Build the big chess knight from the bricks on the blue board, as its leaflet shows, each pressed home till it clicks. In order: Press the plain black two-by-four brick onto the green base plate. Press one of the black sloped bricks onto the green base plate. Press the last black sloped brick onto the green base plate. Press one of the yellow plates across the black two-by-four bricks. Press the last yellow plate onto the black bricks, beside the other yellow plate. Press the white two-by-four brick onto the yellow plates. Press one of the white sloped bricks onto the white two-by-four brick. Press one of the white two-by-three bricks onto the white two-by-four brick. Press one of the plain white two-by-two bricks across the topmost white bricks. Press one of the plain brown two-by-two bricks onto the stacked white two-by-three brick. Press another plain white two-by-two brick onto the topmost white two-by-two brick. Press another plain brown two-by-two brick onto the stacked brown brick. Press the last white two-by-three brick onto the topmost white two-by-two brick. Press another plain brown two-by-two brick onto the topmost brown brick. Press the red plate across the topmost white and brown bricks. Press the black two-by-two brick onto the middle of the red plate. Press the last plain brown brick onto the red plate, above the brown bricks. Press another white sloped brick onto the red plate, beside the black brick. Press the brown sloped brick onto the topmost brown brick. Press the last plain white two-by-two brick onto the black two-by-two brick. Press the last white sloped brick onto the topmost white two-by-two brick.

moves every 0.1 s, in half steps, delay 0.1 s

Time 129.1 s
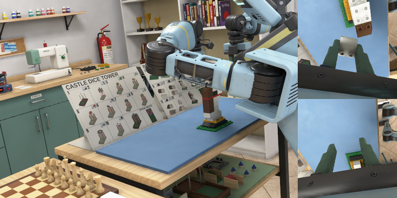C513 R593577652500600500570500428047e665533678 L543575614500600500532500405031e505537548

L560496502500438500500
L549512502499454498500
L536526502499472498500
L518520501502486499500
L504506500
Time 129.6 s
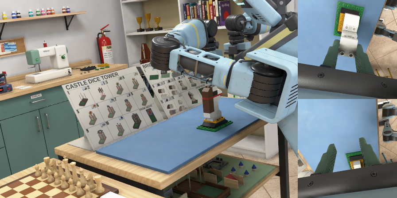C513 R593577652500600500570500428047e665533678 L556577614500600499568500427031e510534554

hold
hold
L499506498
L498512496
L500508500
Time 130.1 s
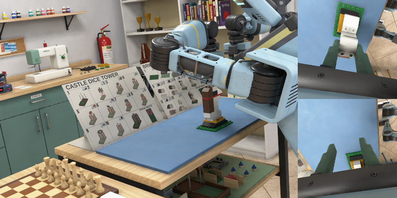C513 R593577652500600500570500428047e665533678 L556578614500600501569500427031e509534553

L502504504
L498504505
L495506502
L497506497
L501506493
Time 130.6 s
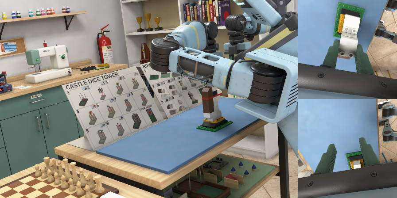C513 R593577652500600500570500428047e665533678 L555578614500600501569500427031e509535553

L503516497e500500500
L500524500
L500522500497500499500
L500520500
L500512500
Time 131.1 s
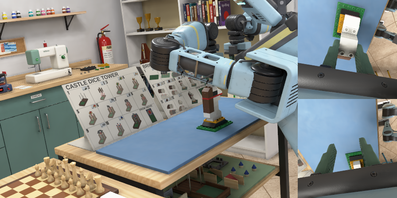C513 R593577651500600500570500428047e665533678 L556579614500600501569501428031e509534553

L500506500
L500504500
hold
hold
L500504500500500500539
hold
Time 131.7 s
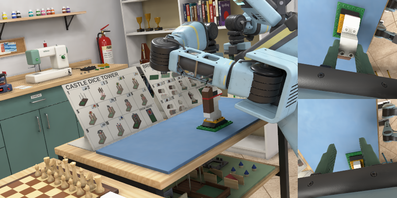C513 R593577652500600500570500428047e665533678 L556579614500600500569500428031e509534553

hold
hold
hold
hold
L499486498
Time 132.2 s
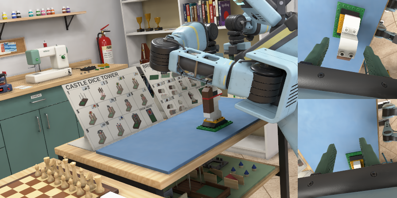C513 R593577652500600500570500428047e665533678 L556580614500600500569500428070e509535553

L499464498
L481450482
L450450452
L429456429e461488417
L422462423e461492408
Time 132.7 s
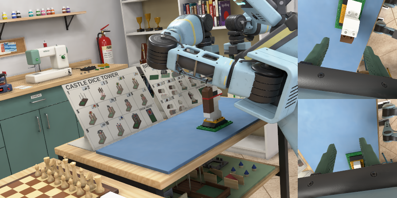C513 R593577652500600500570500428047e665533678 L549569607500600501569501428070e507532547

L423466425e468496409
L423470425e479484404
L437482436e485490417
L456492454e490500443
L473502475
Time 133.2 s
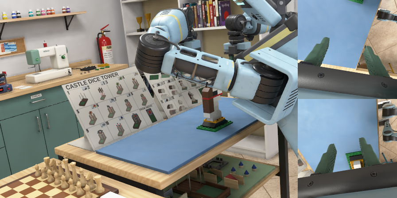C513 R593577651500600500570500428047e665533678 L530562588500600501569501428070e499529522

L490502491
hold
hold
L500500500
hold
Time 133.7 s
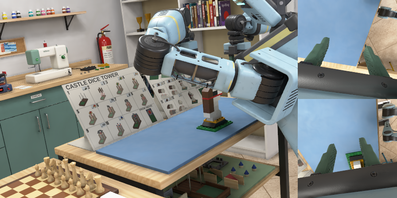C513 R593577652500600500570500428047e665533678 L527562586500600500569500428070e498530518

hold
hold
hold
hold
hold
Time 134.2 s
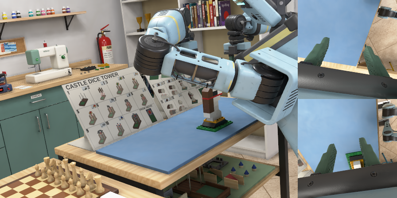C513 R593577652500600500570500428047e665533678 L527562586500600500569500428070e498530518

done
